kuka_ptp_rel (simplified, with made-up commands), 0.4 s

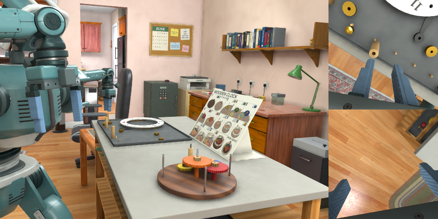R joints 141 51 -110 118 -60 91 -117, 363 -199 282, 12 0 -99, 0 100 0, 110. L joints 87 139 -84 65 -89 94 -11, -105 739 124, 1 -1 -100, 89 -46 1, 29. Torso joints 320. Base. Camera 794 -694 424, -35 92 -17, 93 36 3

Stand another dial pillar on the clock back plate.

R: PTP_REL {A1 -0.05, A2 0.00, A3 -0.05, A4 0.08, A5 -0.07, A6 -0.09, A7 0.05}
L: PTP_REL {A1 0.49, A2 -1.21, A3 -0.02, A4 -4.64, A5 -0.97, A6 0.09, A7 -3.47}
